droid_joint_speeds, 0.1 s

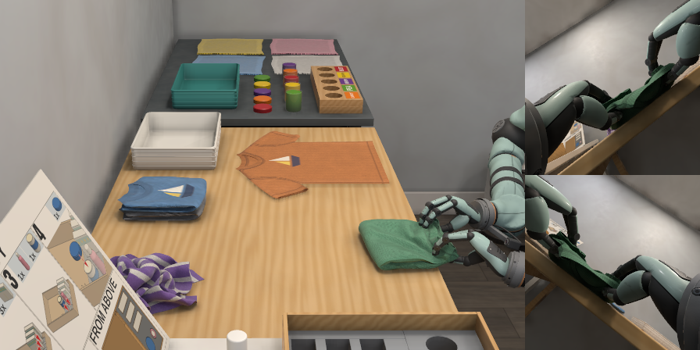R joints 37 40 -72 110 -53 -73 132, 489 -52 19, 84 32 -44, 43 9 90, 4, tips 14 34 103, 17 51 105, 4 51 104. L joints 39 41 -75 110 -50 -76 135, 488 53 19, 84 -32 -43, -43 9 -90, 2, tips 14 -36 102, 17 -51 105, 3 -50 104. Torso joints 193. Base. Camera 815 1176 662, 0 -92 -40, -100 0 0

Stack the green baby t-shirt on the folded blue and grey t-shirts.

[0.16, 0.14, 0.18, 0.37, 0.82, 0.20, -0.58, 1.00, 0.000, 0.000, 0.000, 0.000, 0.000, 0.000, 0.000, 0.000, 0.000, 0.17, 0.17, 0.17, 0.37, 0.73, 0.22, -0.52, 1.00, 0.000, 0.000, 0.000, 0.000, 0.000, 0.000, 0.000, 0.000, 0.000, 0.000, 0.000, 0.000, 0.00]
